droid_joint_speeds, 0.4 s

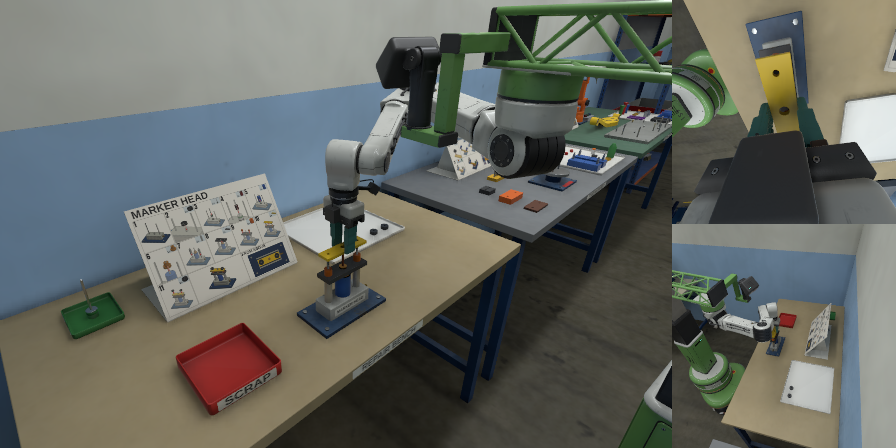R joints 16 100 -104 141 85 -74 27, 601 252 997, 0 0 -100, 99 12 0, 35. Torso joints 462. Base. Camera -75 765 1484, 72 -52 -45, -59 -81 0

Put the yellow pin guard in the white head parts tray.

[0.43, 0.03, -0.02, -0.08, 0.02, 0.04, -0.52, 1.00, 0.000, 0.000, 0.000, 0.000]
